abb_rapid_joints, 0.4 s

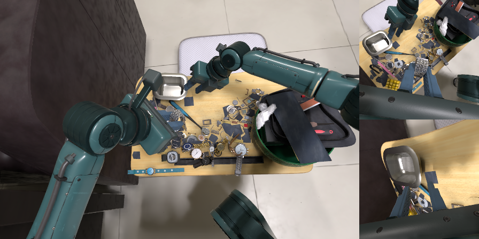R joints 26 50 -36 72 81 -50 -137, 531 -357 84, 42 38 -82, -59 -57 -57, 34. L joints 63 -6 -65 75 69 -78 154, 428 -198 284, -6 -52 -85, -99 12 0, 19. Torso joints 18. Camera 274 -127 729, 31 -17 -94, -71 -70 -10
T_ROB_R: MoveAbsJ [25.5,49.7,-36.2,72.3,80.9,-49.5,-137.4], vmax, fine, tool0;
T_ROB_R: g_MoveTo 34.0;
T_ROB_L: MoveAbsJ [62.7,-6.2,-65.1,75.2,69.2,-78.2,153.8], vmax, fine, tool0;
T_ROB_L: g_MoveTo 18.6;
Set_torso [18.5];

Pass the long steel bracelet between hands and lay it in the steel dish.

T_ROB_R: MoveAbsJ [30.5,44.5,-36.7,61.4,79.9,-50.1,-138.2], vmax, fine, tool0;
T_ROB_L: g_MoveTo 0.0;
